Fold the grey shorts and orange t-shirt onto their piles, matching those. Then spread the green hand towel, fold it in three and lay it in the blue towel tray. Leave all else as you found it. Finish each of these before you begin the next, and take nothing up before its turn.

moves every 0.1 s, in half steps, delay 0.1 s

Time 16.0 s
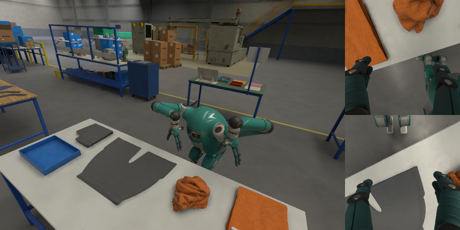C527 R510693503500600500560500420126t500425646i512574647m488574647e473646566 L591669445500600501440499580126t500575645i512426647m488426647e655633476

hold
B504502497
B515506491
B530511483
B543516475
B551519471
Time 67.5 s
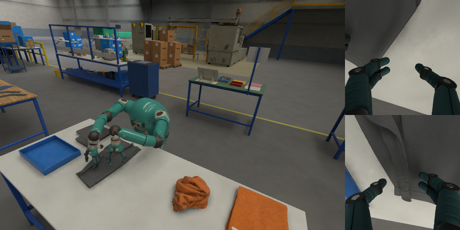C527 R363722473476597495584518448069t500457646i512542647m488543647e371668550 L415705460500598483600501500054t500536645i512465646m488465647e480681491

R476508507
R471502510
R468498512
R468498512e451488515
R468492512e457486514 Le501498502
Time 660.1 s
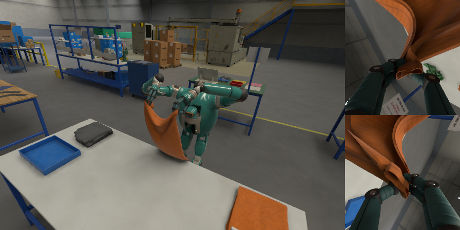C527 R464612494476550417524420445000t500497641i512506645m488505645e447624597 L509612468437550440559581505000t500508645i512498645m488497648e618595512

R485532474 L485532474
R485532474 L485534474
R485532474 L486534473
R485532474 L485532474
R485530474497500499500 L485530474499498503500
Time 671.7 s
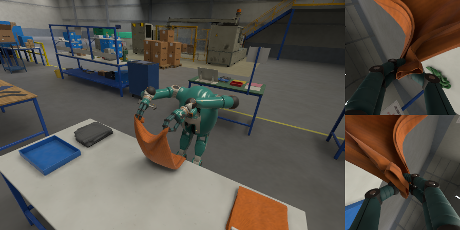C527 R451630476476547415525418448000t500497641i512506645m488505645e449635592 L496631449436547439557582504000t500508645i512498645m488497648e604607507

R487534478 L485530479
R487534478 L487532478
R487534478 L487532478
R487532478 L487532478
R488534479 L488532479
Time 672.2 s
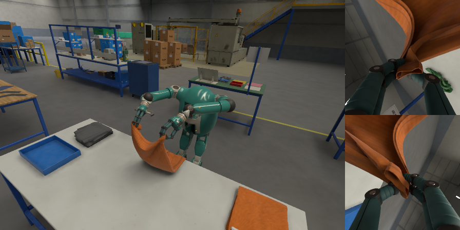C527 R447639470476547415525418448000t500497641i512506645m488505645e451639589 L492640443436546439557582504000t500508645i512498645m488497648e599613506

R488534479 L488532479
R487532482e507506491 L489530481
R491528485 L491526485
R493522488 L493522488
R495516491 L495514491
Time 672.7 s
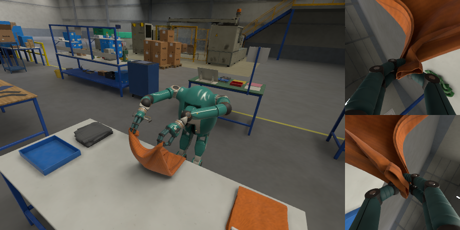C527 R444647465476547415525418448000t500497641i512506645m488505645e454641587 L489647438436546439556582504000t500508645i512498645m488497648e594618506

R497508495 L498508497
hold
hold
hold
hold
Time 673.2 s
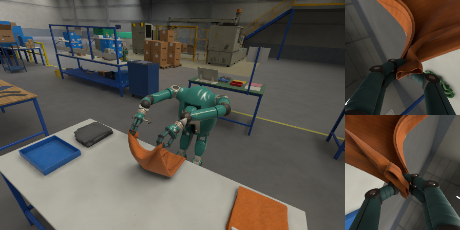C527 R444649465476547415525418448000t500497641i512506645m488505645e454642586 L489648438436546439556582504000t500508645i512498645m488497648e594619506

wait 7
B497500500
B486499499
L501498502 B471498499
B458498498
B452498498
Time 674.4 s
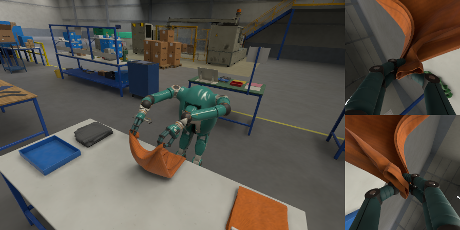C527 R446650471476547415525418448000t500497641i512506645m488505645e459642596 L492649444436547439557582504000t500508645i512498645m488497648e598619515

B455498498
B467499499
B484500499
R495506491502500499500
R495506491
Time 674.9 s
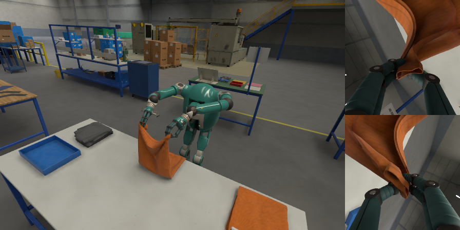C527 R455648489475547415525418448000t500497641i512506645m488505645e466642610 L500648462436546439556583503000t500508645i512498645m488497648e605619528

hold
hold
hold
hold
hold
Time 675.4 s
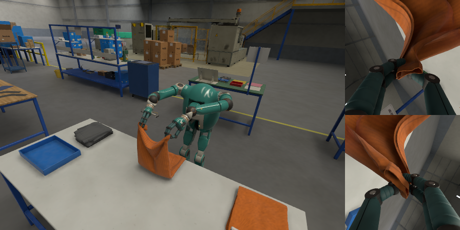C527 R454648488475547415524418448000t500497641i512506645m488505645e466641609 L499648461436546439556583503000t500508645i512498645m488497648e605619528

hold
hold
hold
R500500500 L500500500
hold
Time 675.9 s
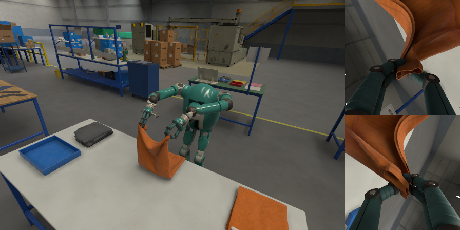C527 R454648488476547415524418448000t500497641i512506645m488505645e466641609 L499648461436546439556582503000t500508645i512498645m488497648e605619528

R500502500 L500502500
R504504507 L506504506
R507508512499500498500 L512508512501500502500
R511512519496502498500 L519512516499498503500
R513516525496502498500 L522516521500498504500
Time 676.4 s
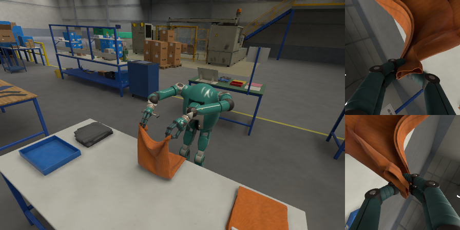C527 R456650490475546415523418448000t500497641i512506645m488505645e464644612 L502650463436546439556583503000t500508645i512498645m488497648e608619527

R516520530496502498500 L526520524500498504500
R519522531496502498500 L527524526500498504500
R520526532495502496500 L527526528500498504500
R520526532495500496500 L527526528500498504500
R517526532496500498500 L525526529500498504500e532512495
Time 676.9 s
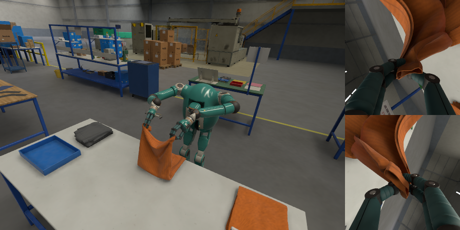C527 R461657499476544413520415451000t500497641i512506645m488505644e459652619 L509657470435543437552585505000t500508645i512498645m488497648e619623524

R519528531496502498500 L523526530500498504500
R519530531496502498500 L522528529500498504500
R518530529496500498500 L520528530
R518530529495500499500 L520530530499500503500
R516530530495500499500 L520530530499500505500
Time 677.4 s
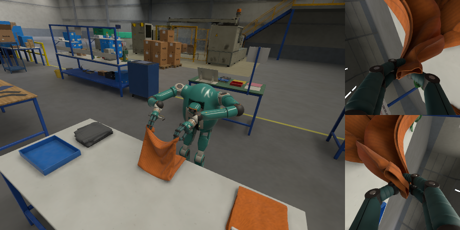C527 R466664507476540412519413455000t500497641i512506645m488505644e456660627 L515664478434541437549587505000t500508645i512498645m488497648e627628523

R516532530 L519534528
R516532530497500499500 L518534529500500504500
R516534530495500499500e497526530 L518534529499500505500
R516536530 L518536529
R516534530496500498500 L518534529499500503500e514522501
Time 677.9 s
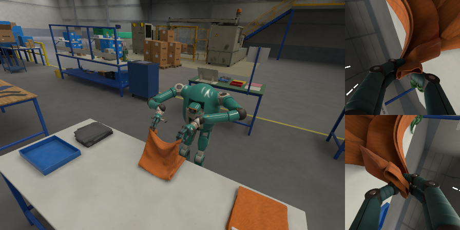C527 R470673516476537410518411458000t500496641i512506645m488505644e455667635 L520673486433537436545589504000t500508645i512498645m488497648e633636523

R515536528496500498500 L517536527500500504500e514524501
R514536527496500500500 L517536525499500505500e515528502
R514534527496500500500 L517534525
R517536527495500499500 L517536525498500504500
R514538527495500499500 L515538524499500505500
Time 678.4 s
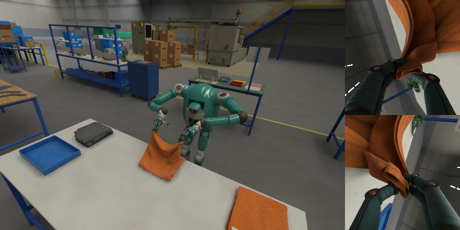C527 R474683523477534409517409462000t500496641i512506645m488505644e456677643 L525683493431534436542591503000t500508645i512498645m488497648e637644524

R513538525495502499500 L515538524499500505500
R515536524495500499500 L514536522499500505500
R515538524495500499500 L515540521499500505500
R513538525495500499500 L514540522499500505500
R513540525495500499500e514532531 L514540522497500507500e510534508
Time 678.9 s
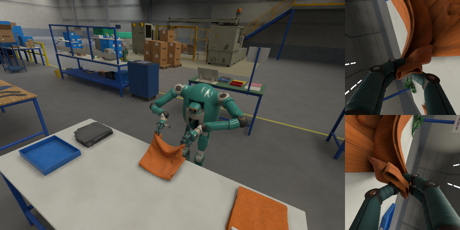C527 R478693530477529407516407466000t500496641i512506645m488505644e460686651 L528693499430530435537593502000t500508645i512498645m488497648e640654526

R512538523495500499500e514530531 L512540521497500507500
R514540522495500499500e520534532 L514542519499500505500
R514540522493500500500e522534533 L514540519499500505500
R512540523493500500500 L514540519499500505500
R512542523495500499500 L511542519499500505500
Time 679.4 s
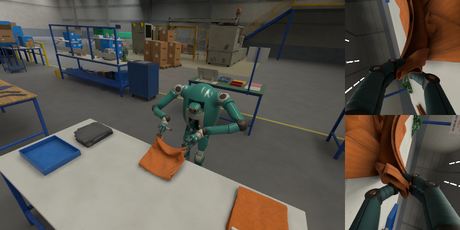C527 R482704536477524406515405472000t500496641i512506645m488505644e465695660 L532704505428525435532595501000t500508645i512498645m488497648e643664529

R511540522493500497500 L511540519497500507500
R510542520492500498500 L513540518497500507500
R509540518492500498500 L512540516497502507500
R509534515495498499500 L509536515500502507500
R507526512495498499500 L506528510e503518510
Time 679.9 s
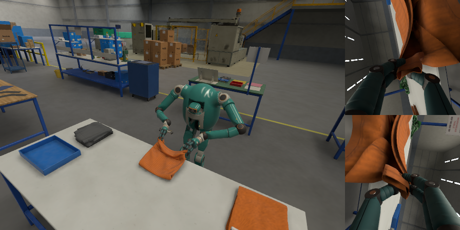C527 R485714542478519404514403478000t500496641i512506645m488505644e474704668 L535714509426519435526597499000t500508645i512498645m488497648e646674534

R505520509 L504520507499500503500e500510504
R503512505 L502510503
hold
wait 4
R500502500 L501502502
R501504502499502498500 L500504504
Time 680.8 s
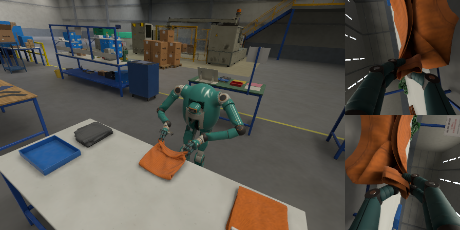C527 R485717543479518404513403479000t500496641i512506645m488505644e476706670 L536717510426518435525597498000t500508645i512498645m488497648e645676535

R503508505 L500508507501500502500
R505510504 L498510508
R505510504499500498500 L498512508502500503500
R506512506498500497500 L496512509
R506512506 L497514511503500501500
